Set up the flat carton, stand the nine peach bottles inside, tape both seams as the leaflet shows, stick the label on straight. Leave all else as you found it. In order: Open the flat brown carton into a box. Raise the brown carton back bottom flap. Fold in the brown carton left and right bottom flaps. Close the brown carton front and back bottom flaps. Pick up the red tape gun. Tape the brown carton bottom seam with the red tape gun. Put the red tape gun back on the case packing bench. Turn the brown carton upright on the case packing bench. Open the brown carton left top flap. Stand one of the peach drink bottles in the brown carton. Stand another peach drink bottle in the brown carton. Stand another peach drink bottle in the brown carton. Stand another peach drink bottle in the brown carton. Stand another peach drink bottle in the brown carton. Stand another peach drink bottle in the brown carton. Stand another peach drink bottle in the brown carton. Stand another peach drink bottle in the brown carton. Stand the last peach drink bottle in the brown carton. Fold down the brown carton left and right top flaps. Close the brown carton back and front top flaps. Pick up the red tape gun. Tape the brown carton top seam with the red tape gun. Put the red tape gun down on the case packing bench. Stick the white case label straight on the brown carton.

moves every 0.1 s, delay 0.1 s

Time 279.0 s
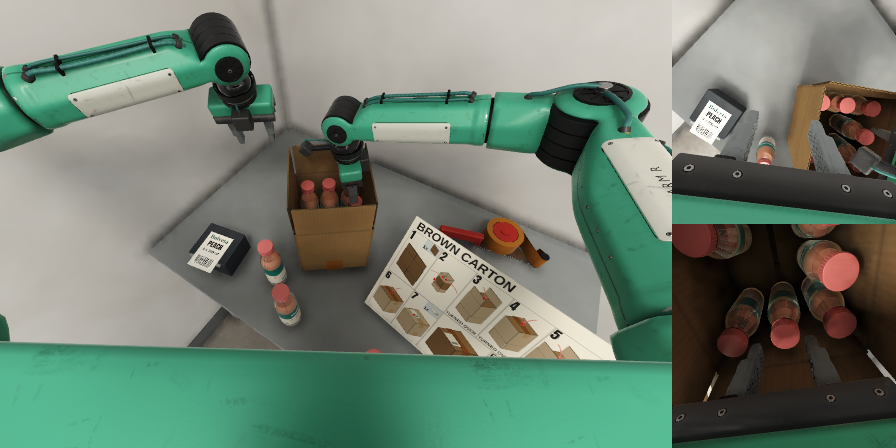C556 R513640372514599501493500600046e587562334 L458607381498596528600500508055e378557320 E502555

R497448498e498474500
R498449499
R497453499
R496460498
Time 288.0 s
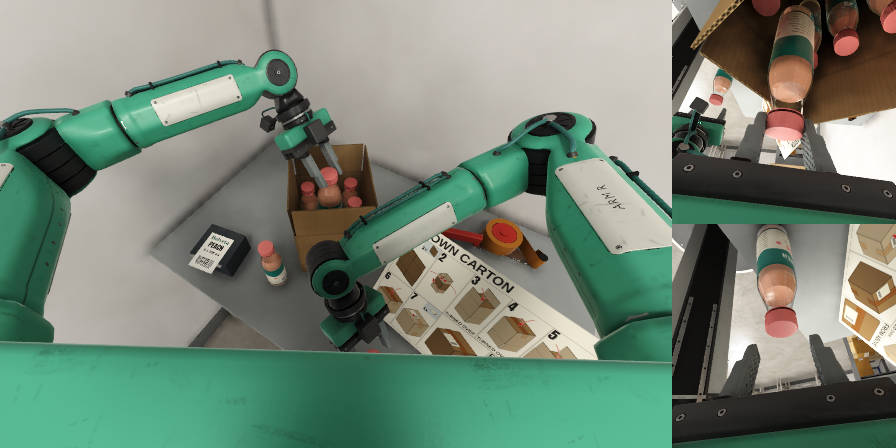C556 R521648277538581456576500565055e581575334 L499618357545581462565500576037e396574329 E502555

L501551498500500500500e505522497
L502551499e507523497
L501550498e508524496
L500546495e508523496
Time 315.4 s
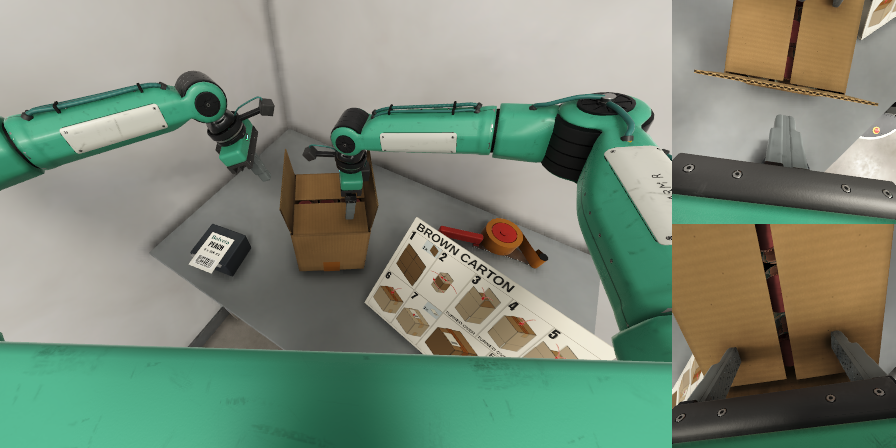C556 R511649371500600500495500600100e591567333 L461629370533594502506500400000e370567312 E502555

L529510501500500499500
R501503497 L530503500500500499500
L527505500500500499500
L525509500500500498500
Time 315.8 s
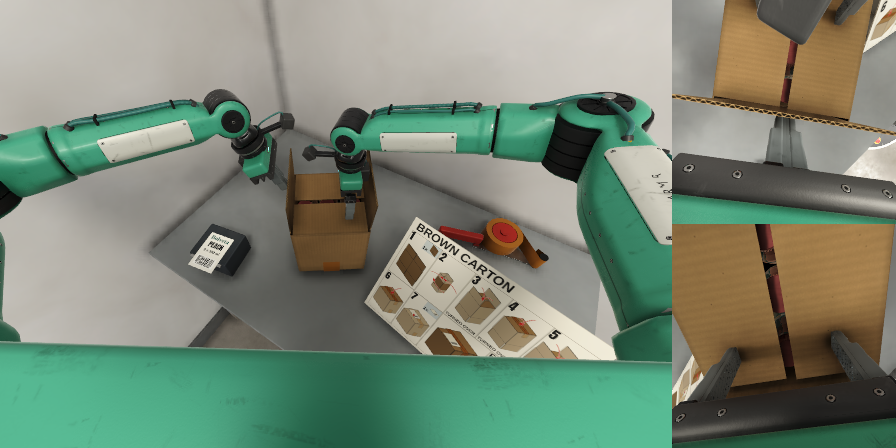C556 R510649371500600500495500600100e591567333 L470635370535594502505500400000e375573316 E502555

L523513500
L521515500500500498500
L519517500
L520515500500500499500
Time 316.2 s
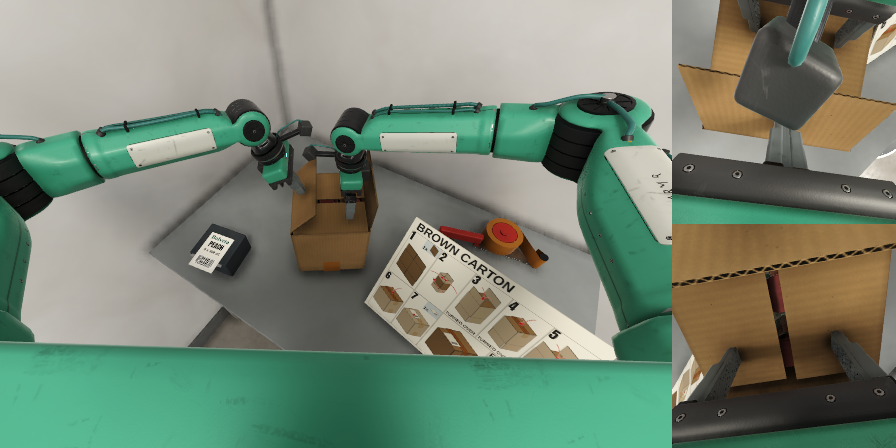C556 R510649371500600500495500600100e591567333 L481640371537593502505500400000e382577321 E502555

R500500497499500501500 L520512500501500499500e515506508
R500482498499500504500 L515512499501500498500
R499465498500500506500 L507512499
R500471499 L504509498
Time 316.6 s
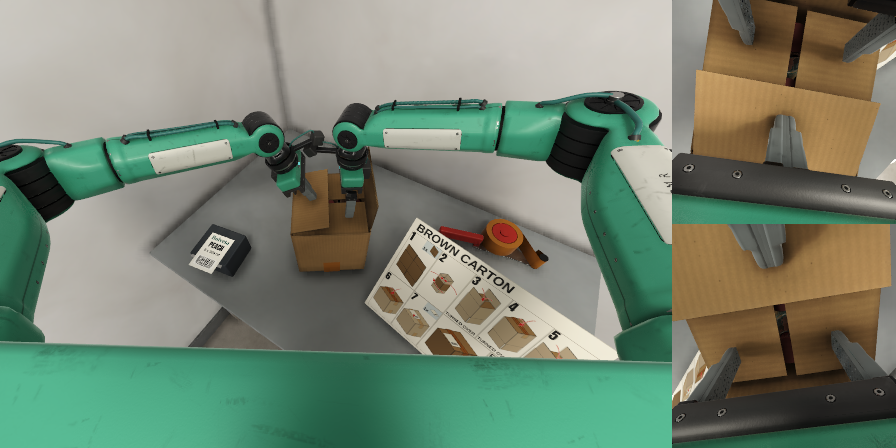C556 R510647371498600499495500600100e593567332 L486646371538592502505500400000e387580322 E502555

R501489499500500502500
hold
L501502499
R500499499
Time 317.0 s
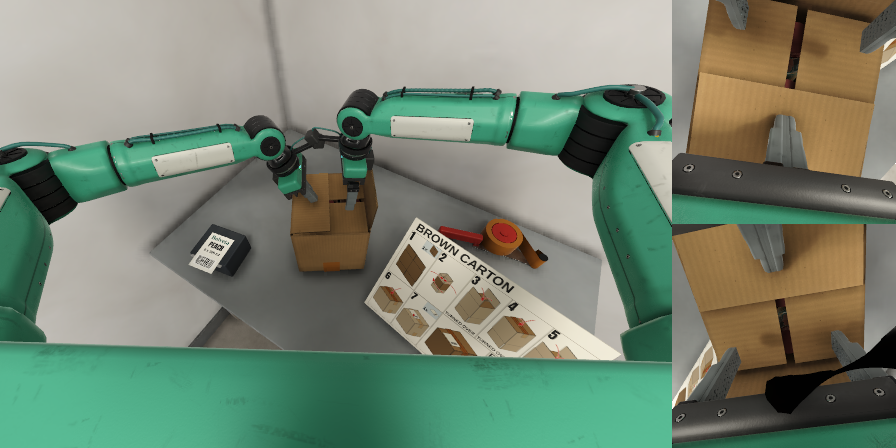C556 R510639371494600500495500600100e595564332 L487648371539592502505500400000e387581323 E502555

R500486499500500502500
R500465500500500505500e509485498
R506455501500500507500e517480495
R514456501499500507500
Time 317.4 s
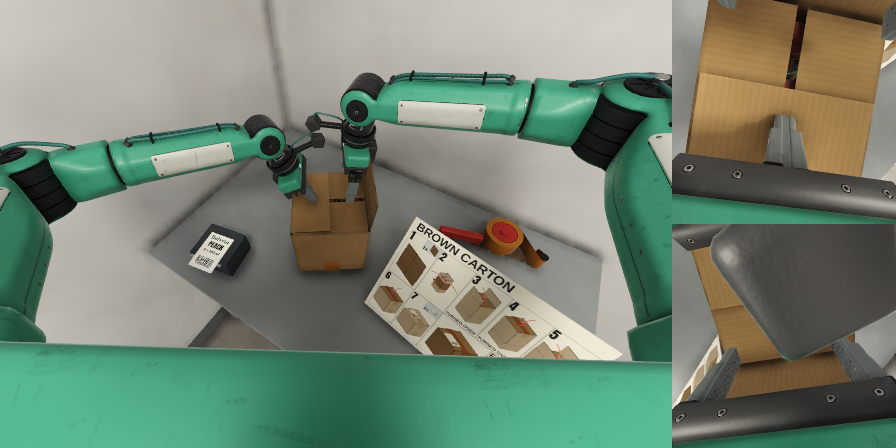C556 R510629371489599500495500600100e598559331 L487647371539592502505500400000e387581323 E502555

R527468501499500508500
R540485502500500508500
R544502502500500507500
R541514502499500507500e533514480
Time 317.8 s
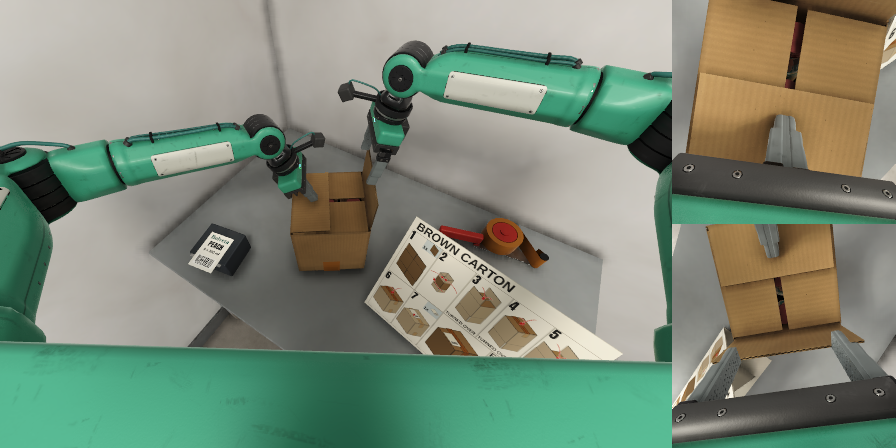C556 R521618372479598499495500600100e612556325 L487647371539592502505500400000e387581323 E502555

R526528501499500508500e523520484
R507539500500500508500e510527491
R489534498500500505500e495524501
R475515497500500502500e485511509
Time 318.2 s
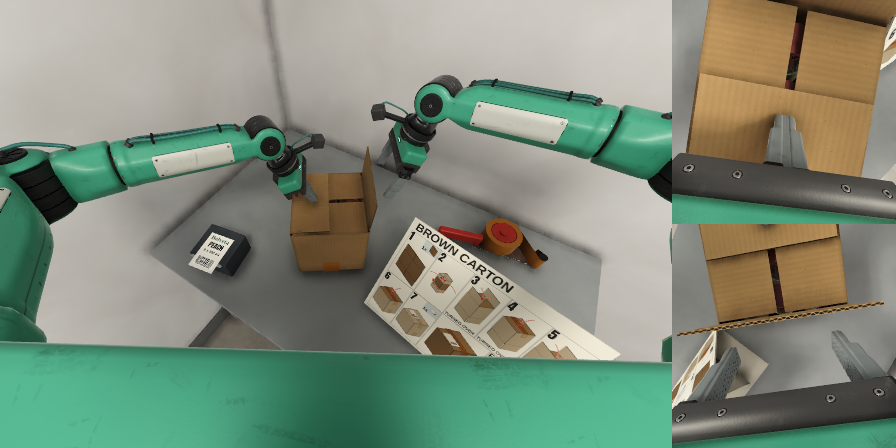C556 R531630373467595498495500600100e622566318 L487648371539592502505500400000e386581323 E502555

R469504497500500501500e478504514
R471504497500500501500
R474508497500500502500
R476512497
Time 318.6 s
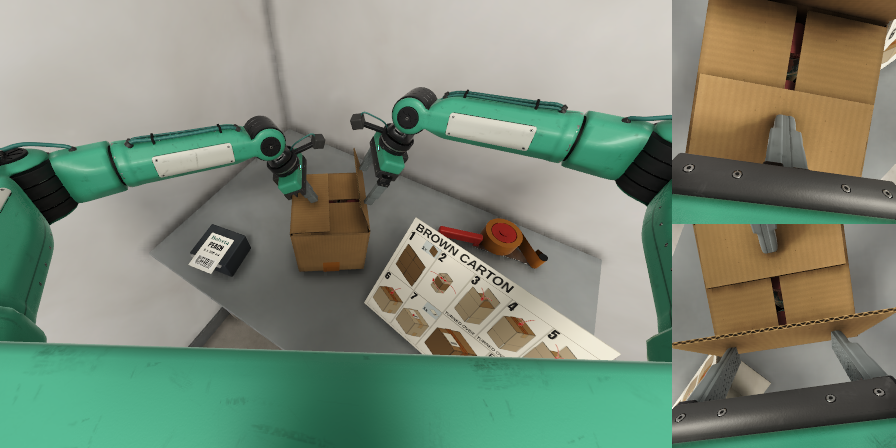C556 R519636372465594498495500600100e616569322 L487648371539592502505500400000e387581323 E502555

R479515498500499502500
R481517498
R481515497500500502500
R479512497
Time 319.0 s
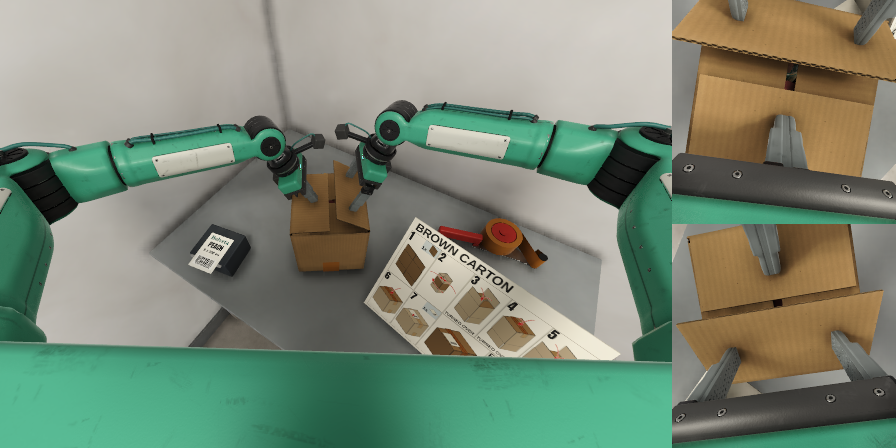C556 R511642372463593498495500600100e610574324 L487648371539592502505500400000e387581323 E502555

R482511498
R489513498500500501500
R497511499500500502500e497506500
hold
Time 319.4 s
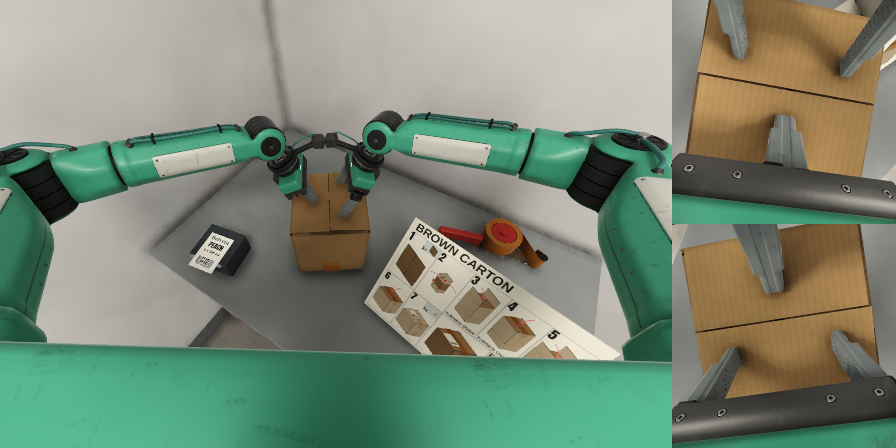C556 R505647371462592497494501600100e605578326 L487648371539592502505500400000e387582323 E502555

R500502499
hold
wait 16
R503493499501500499460 L495491498500500501540
R509483499501500498460 L490482498500500502540
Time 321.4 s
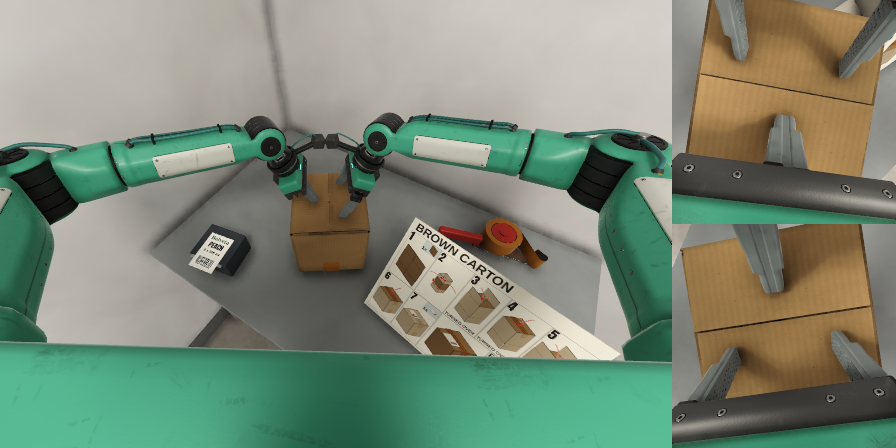C556 R505648371461592497494501600100e605578326 L487648371539592502505500400000e387582323 E502555

R518479500501501498460 L481479498500500502540
R526480500501501498480 L475479497499500502533
R528478500500500499500 L473478497
R526476501499499501500 L473475496e481484489
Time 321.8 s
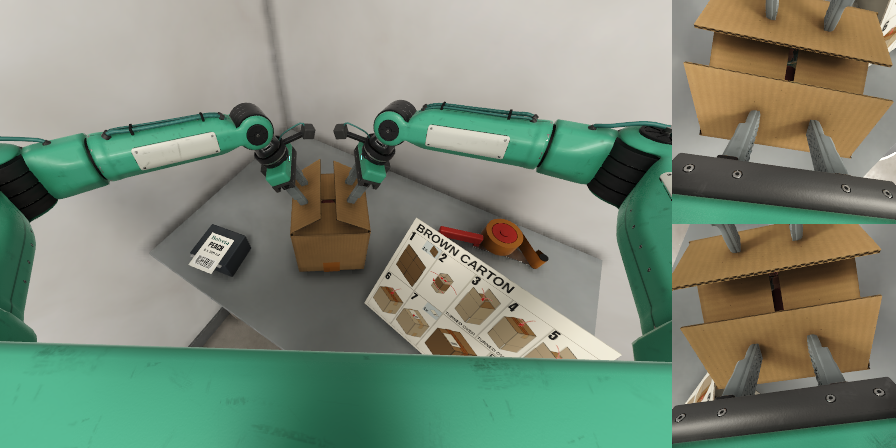C556 R511641371463593498495500600050e611573323 L481641371537593502505500400052e382577320 E502555

R520478502498497511500 L469469487
R515481502496495522500e525519480 L465463477
R513483501495494528500e523526478 L464461471
R513482502495494529500 L467463472500501501500
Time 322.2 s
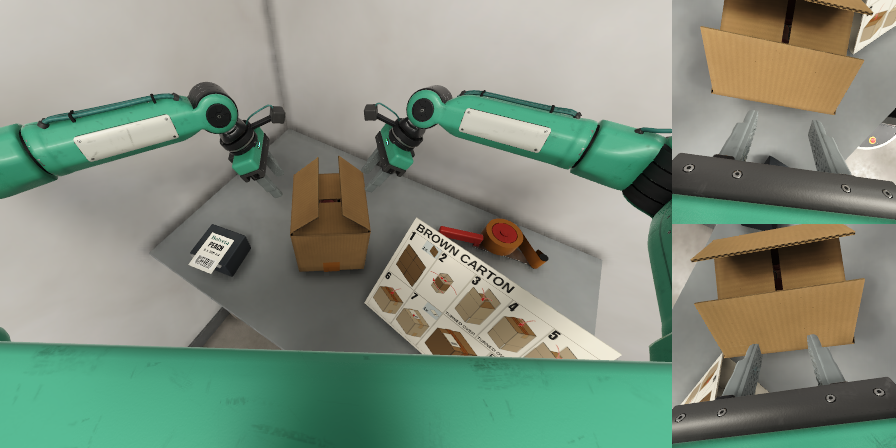C556 R521631372449585493491502600050e622574317 L466627365537593502506500400056e369569311 E502555

R513481503496495529500 L480477483
R514481503496495529500 L493493495500500500500
R514481504496495529500 L500500500
R514482504497496528500e496527491
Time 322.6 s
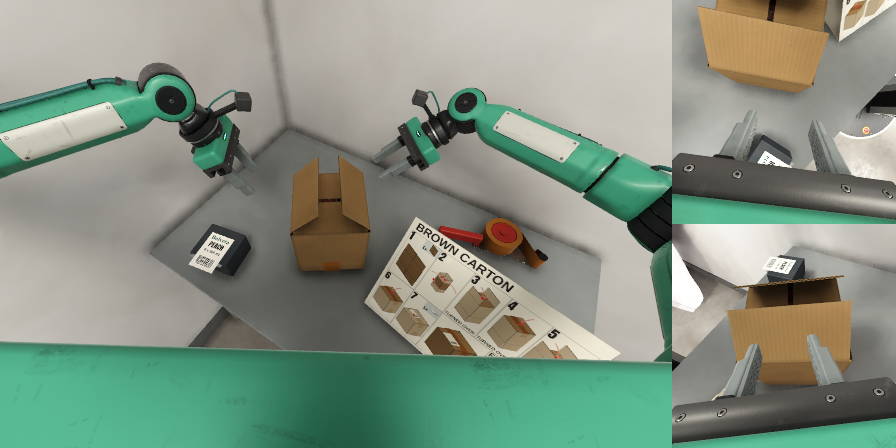C556 R527622374418555483481502598050e628587309 L457616359537593502505500400056e361565303 E502555

R509488501498498518500
hold
hold
hold
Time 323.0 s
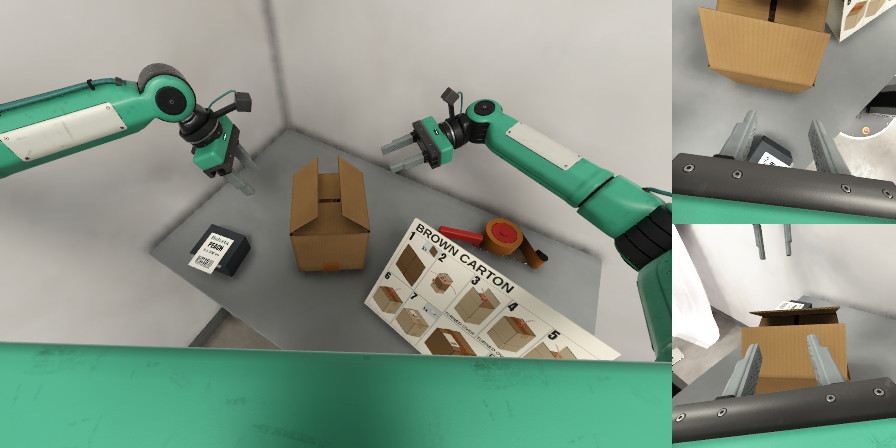C556 R531617375407531478477500597050e627594305 L457616358537593502505500400056e361565303 E502555

hold
hold
hold
L501499498
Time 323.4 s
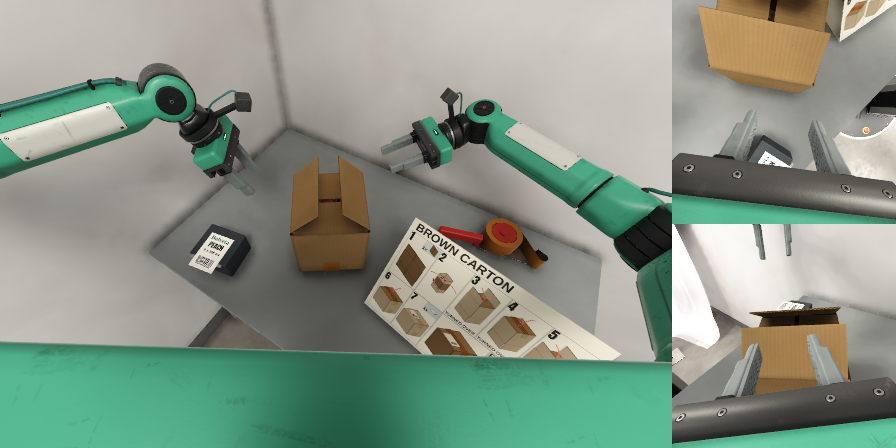C556 R531617375407531478477500597050e627594305 L457617359537593502505500400056e361565303 E502555

hold
L501500499
hold
hold
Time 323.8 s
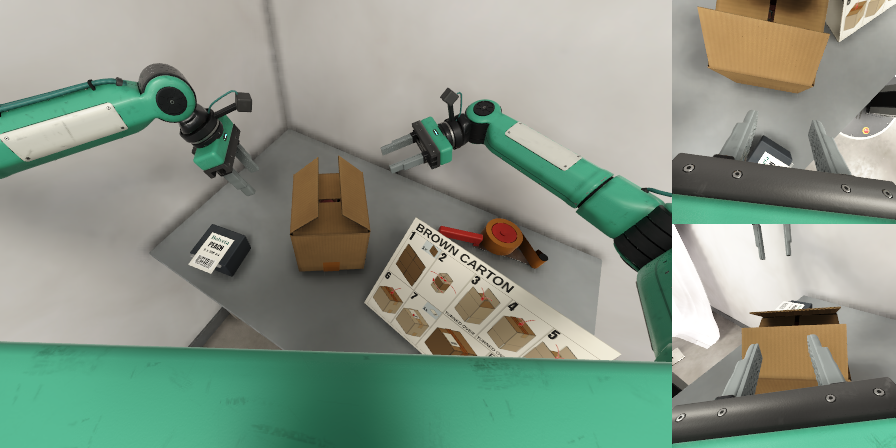C556 R530617375407531478477500597050e627594305 L457617358537593502505500400056e361565303 E502555

B500500496
B499498485
B498495469
B498493455
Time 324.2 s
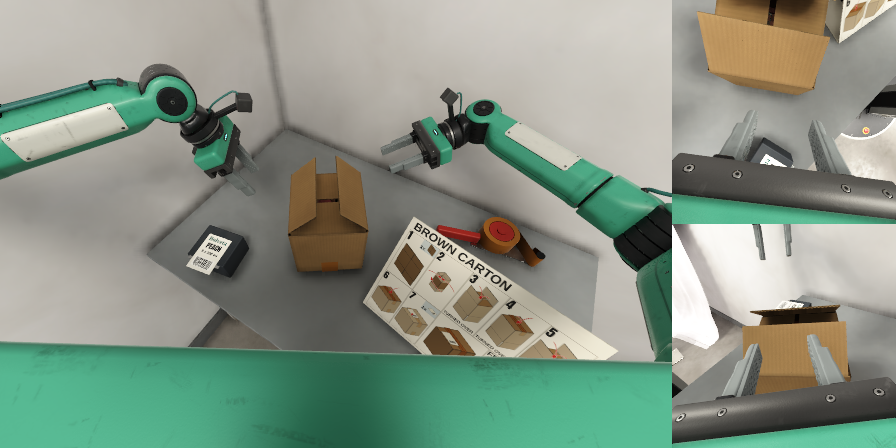C556 R531617375408531478477500597050e628594305 L457617358537593502505500400056e362565303 E502555

B497492444
B496490436
B496490432
L500498498 B496490434
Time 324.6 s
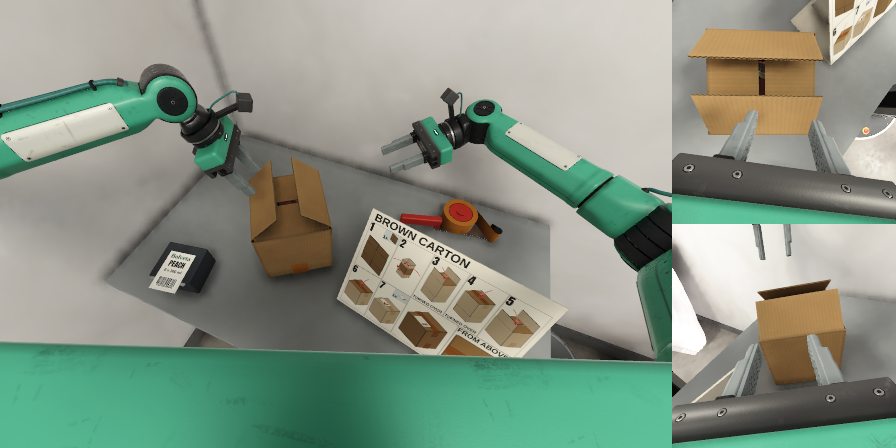C556 R531617375407531478477500597050e630594301 L457617358537593502505500400056e364565306 E502555

B497491440
B497493448
B498495461
B499496477
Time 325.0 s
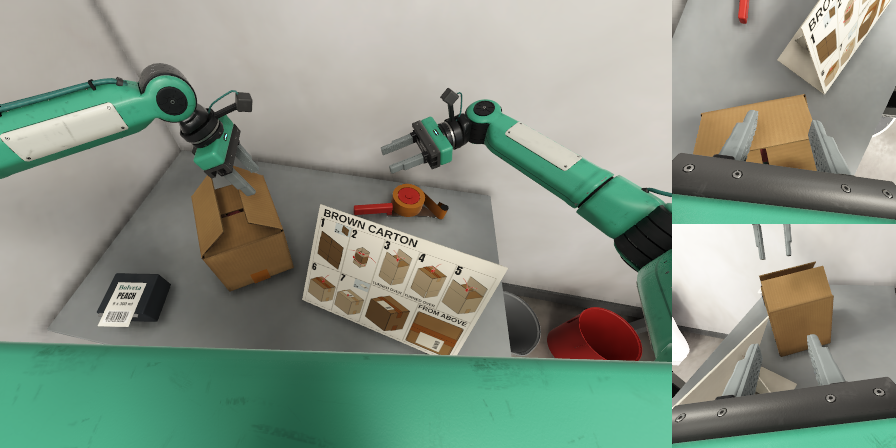C556 R530617375407531478477500597050e628594303 L457616358536593502505500400056e362565306 E502555

B500498489
B500498487
B500496473
B500493458
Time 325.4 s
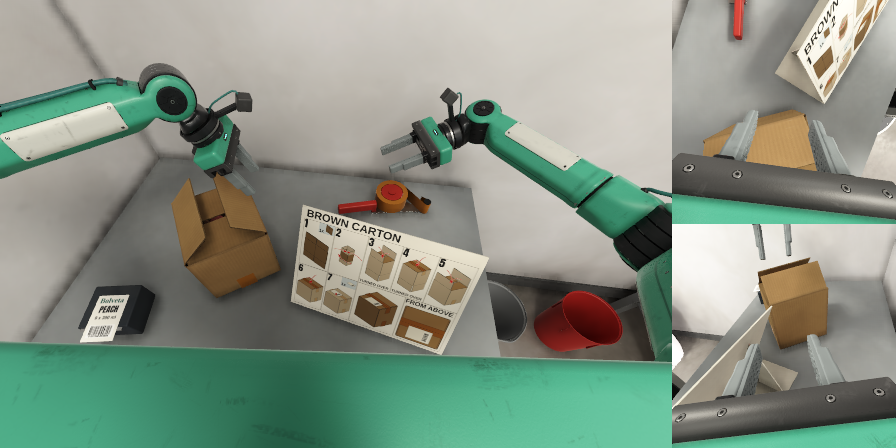C556 R531617375407531478477500597050e627594305 L457617359537593502505500400056e362565303 E502555

B500491446
B501489437
B501489434
B500489434
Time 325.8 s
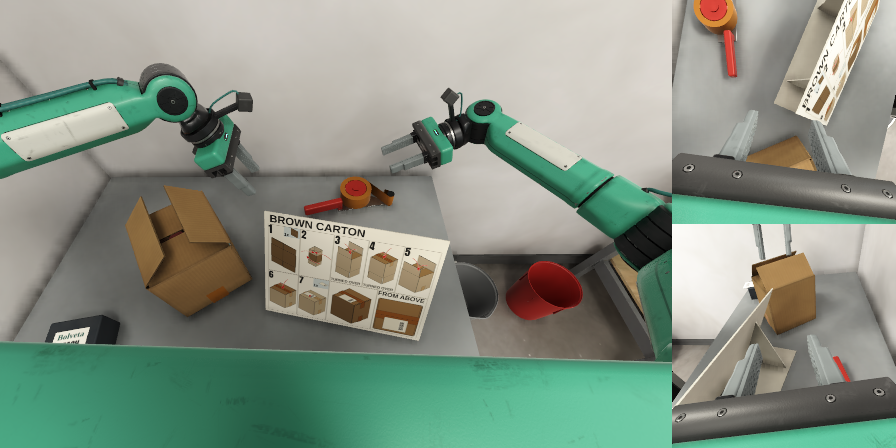C556 R531617375407531478477500597050e630594302 L457617359537593502505500400056e364565307 E502555

B500490438
B500492448
B500494461
B500496475
